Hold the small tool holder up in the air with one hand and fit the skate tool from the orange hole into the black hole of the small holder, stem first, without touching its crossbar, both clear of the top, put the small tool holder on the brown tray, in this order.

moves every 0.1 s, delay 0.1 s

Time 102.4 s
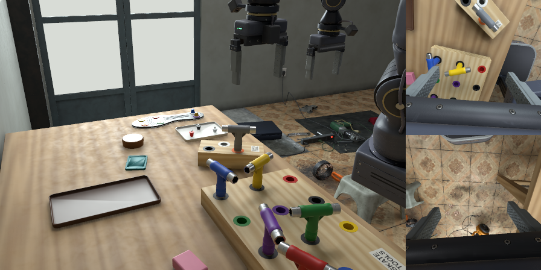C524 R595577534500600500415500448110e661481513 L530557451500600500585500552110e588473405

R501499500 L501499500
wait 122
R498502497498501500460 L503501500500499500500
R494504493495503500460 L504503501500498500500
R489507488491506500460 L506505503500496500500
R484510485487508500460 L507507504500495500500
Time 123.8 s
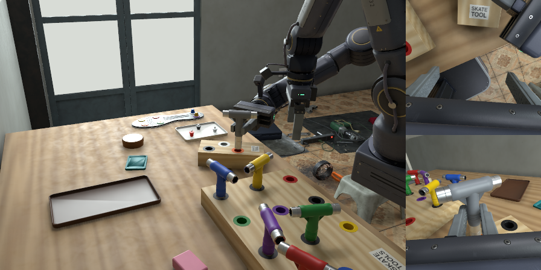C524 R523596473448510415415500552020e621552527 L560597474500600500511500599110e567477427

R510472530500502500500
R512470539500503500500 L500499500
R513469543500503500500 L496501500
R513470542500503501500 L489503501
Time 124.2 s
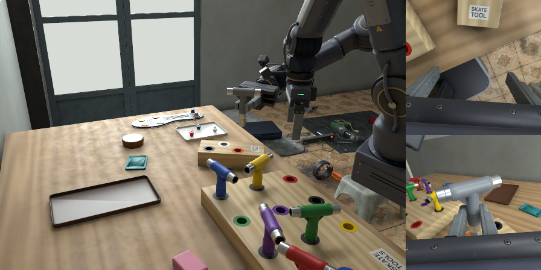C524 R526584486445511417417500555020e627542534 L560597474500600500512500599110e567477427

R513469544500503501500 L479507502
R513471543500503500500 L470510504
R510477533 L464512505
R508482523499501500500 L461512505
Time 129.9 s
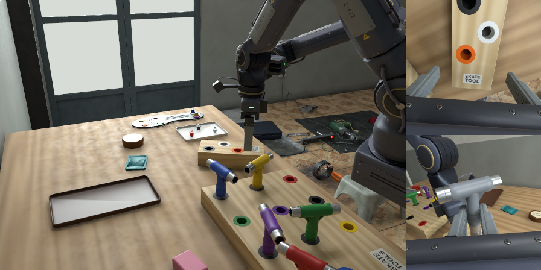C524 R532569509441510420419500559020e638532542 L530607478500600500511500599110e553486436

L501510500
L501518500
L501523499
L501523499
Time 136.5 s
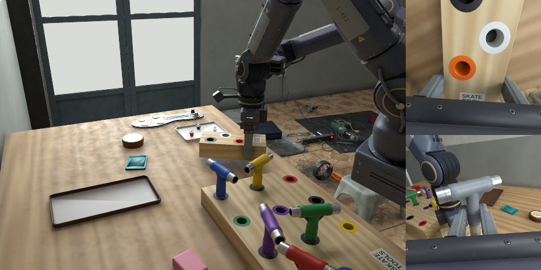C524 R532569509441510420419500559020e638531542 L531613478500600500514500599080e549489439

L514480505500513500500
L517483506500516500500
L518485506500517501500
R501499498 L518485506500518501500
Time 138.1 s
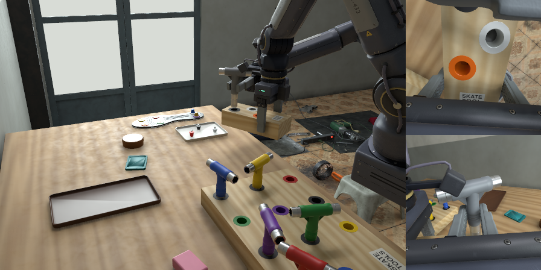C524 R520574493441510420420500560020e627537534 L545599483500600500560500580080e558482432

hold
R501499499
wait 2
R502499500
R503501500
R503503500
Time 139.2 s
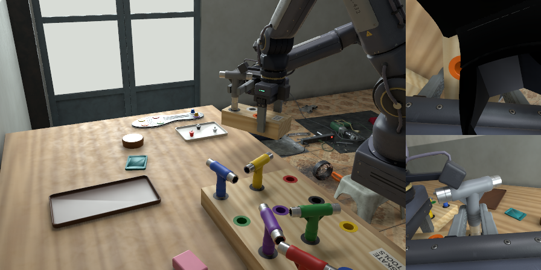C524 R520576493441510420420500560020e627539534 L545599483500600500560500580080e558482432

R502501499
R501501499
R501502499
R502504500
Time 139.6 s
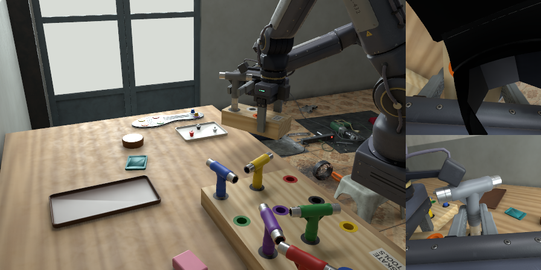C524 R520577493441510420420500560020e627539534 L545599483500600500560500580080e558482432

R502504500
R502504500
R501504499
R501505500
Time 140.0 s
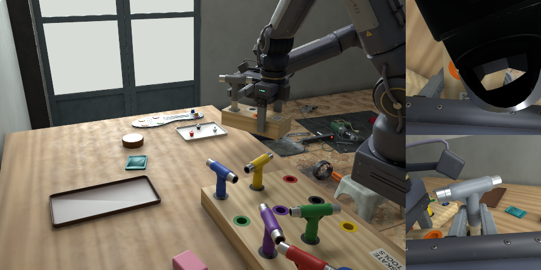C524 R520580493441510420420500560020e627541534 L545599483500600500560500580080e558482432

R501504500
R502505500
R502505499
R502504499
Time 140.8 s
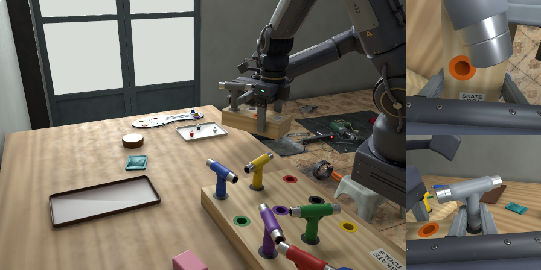C524 R520585493441510420420500560020e626544534 L545599483500600500560500580080e558482432

hold
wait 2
R502499500500500500522
hold
hold
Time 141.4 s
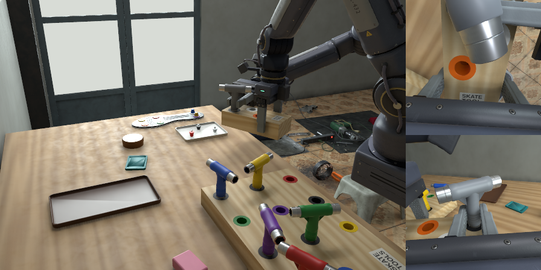C524 R520586493441510420420501560020e626545534 L545599483500600500560500580080e558482432

hold
hold
hold
L501497500
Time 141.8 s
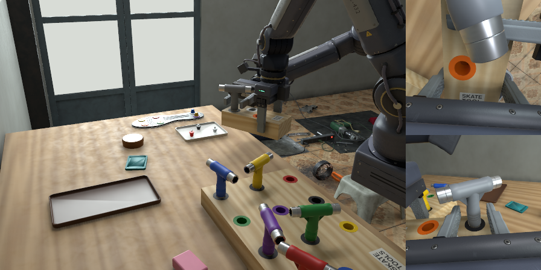C524 R521586493441510420420501560042e626545534 L545599483500600500560500580080e558482433

R504499504
R508499509
R515499518
R521499525 L500498499
R527499534 L496498497501498501500
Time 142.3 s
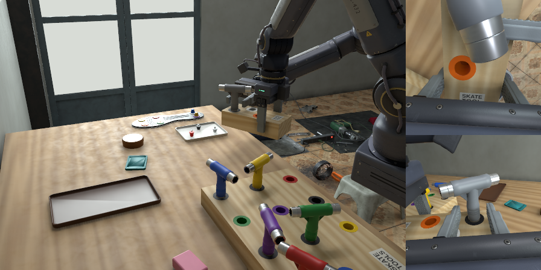C524 R523586497441510420420501560042e628544536 L545599483500600500560500580080e558482432

R529499536 L491499494501496501500
R524499530 L483500490500494501500
R517499521 L474501485500492501500e493504493
R509499510 L465502481501489501500e491506491
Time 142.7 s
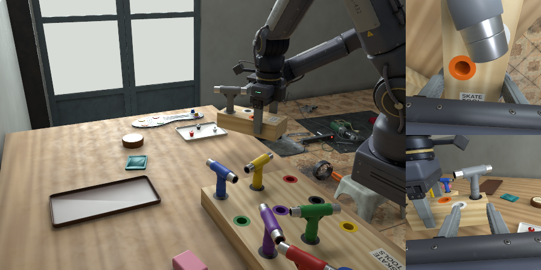C524 R534586512440510420420501560042e637542544 L541599481500600500556500583080e558482431

L459502477501486502500
L455502475500485502500
L455502475500485502500
L453503475500485502500
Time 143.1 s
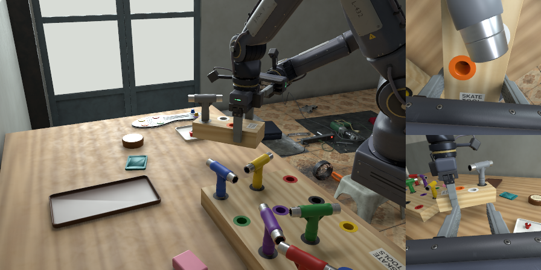C524 R536586514441510420420501560042e638542545 L524601471500600500539500592080e554484428

L452503474500485501500
L454503475501485501500
L453503474501484502500
L454502474500485502500
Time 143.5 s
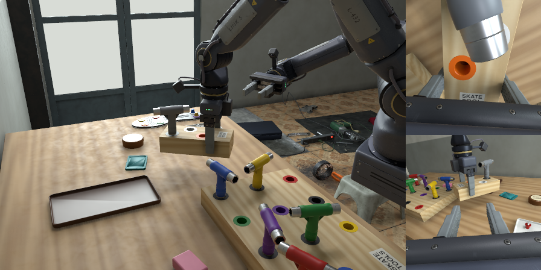C524 R536586514441510420420501560042e638542545 L503604461501600500517500598080e547490426

L454502475500485502500
L454503475500485502500
L454503475500485502500e478526496
L454502474500485502500
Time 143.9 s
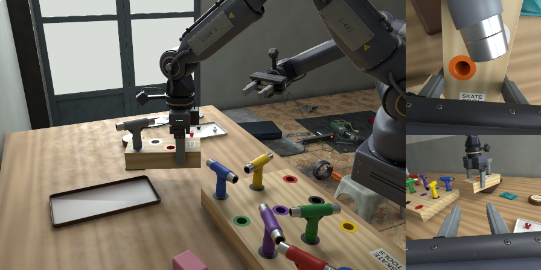C524 R536586514441510420420501560042e638542545 L483606450500600500494500600080e540498426

L455502475500485502500
L456503476499486502500
L459506478499487501500
L467508482500489502500
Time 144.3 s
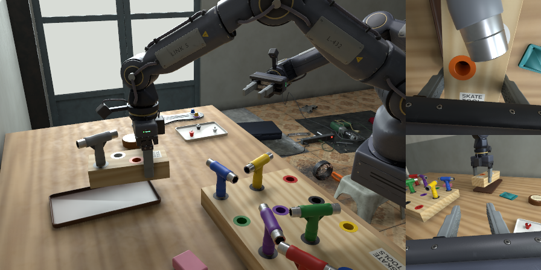C524 R536586514441510420420501560042e638542545 L463608439500600500473500596080e530511424

L475509486500492502500
L484510491500495502500
L492510496
L498507498499499502500
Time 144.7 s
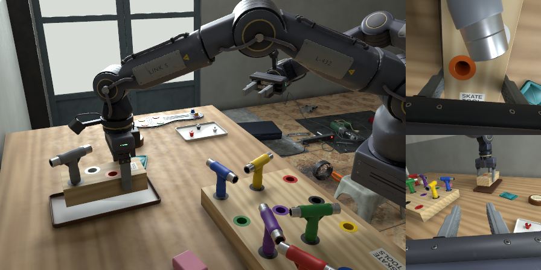C524 R536586514441510420420501560042e638542545 L452613433500600501461499592080e524524424

L500503499
L501500499
hold
hold
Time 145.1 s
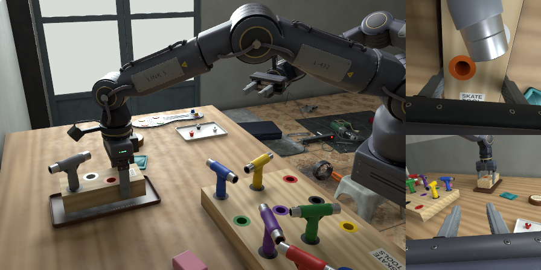C524 R536586514441510420420501560042e638542545 L451616433499600500460500592080e523526424

hold
L500497500499500501500
hold
L501498500
L502501500
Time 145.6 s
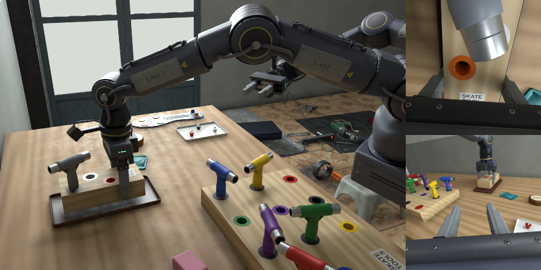C524 R536586514441510420420501560042e638542545 L451617433499600500460500592080e523526425

L502502500
L501503500
L501503500
L501503500
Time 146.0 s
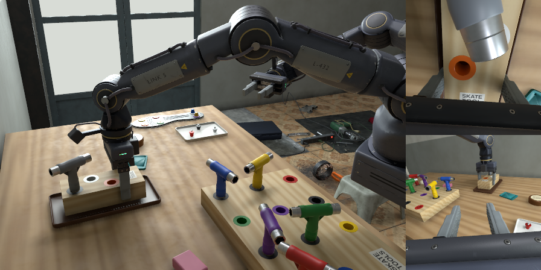C524 R536586514441510420420501560042e638542545 L451618433499600500460500592080e523527425

L501502499
L501502499
L502499500500500500518
hold
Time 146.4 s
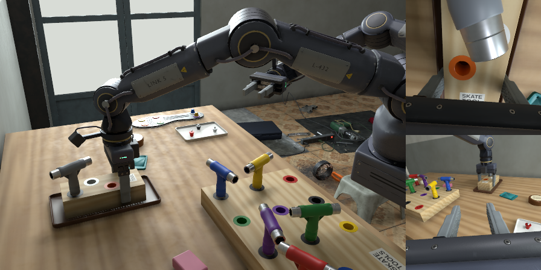C524 R536586514441510420420501560042e638542545 L451620433499600499460500592080e523528425

hold
hold
hold
hold
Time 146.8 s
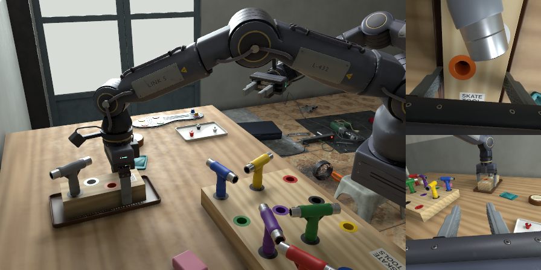C524 R536586514441510420420501560042e638542545 L451620433499600500460500592098e523528425

L501495499
L501491499
L501481500
L501472500
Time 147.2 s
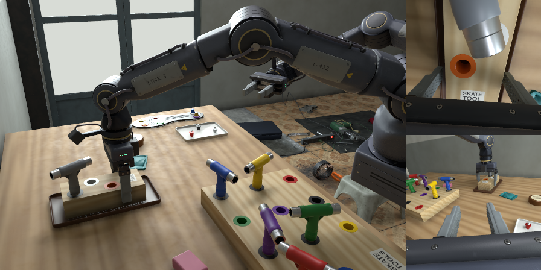C524 R536586514441510420420501560042e638542545 L451618433499600499460500592098e523527425

L501463500
L502457500
L502454500
L502456500
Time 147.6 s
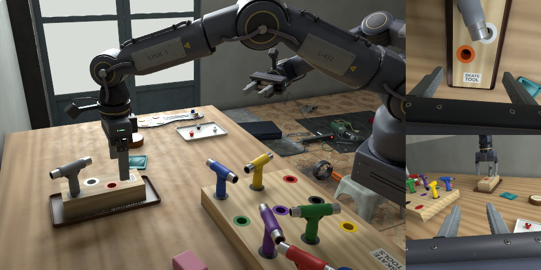C524 R536586514441510420420501560042e638542545 L451602433499600500460500592098e526520425

L501466500
L501476500
L502487500
hold
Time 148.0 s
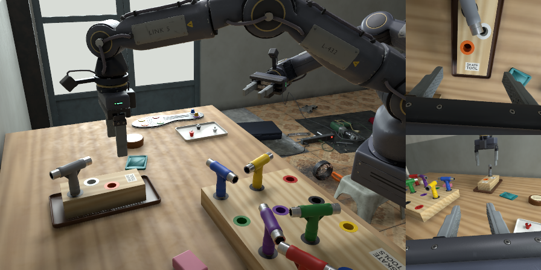C524 R536586514441510420420501560042e638542545 L451589433499600500460500592098e528514425

hold
hold
L501499499
hold
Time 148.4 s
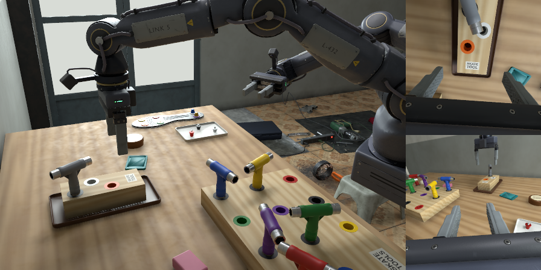C524 R536586514441510420420501560042e638542545 L451589433499600499460500592098e529514425

hold
hold
hold
hold
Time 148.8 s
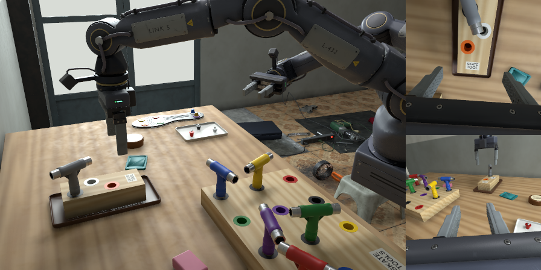C524 R536586514441510420420501560042e638542545 L451589433499600499460500592098e529514425

done
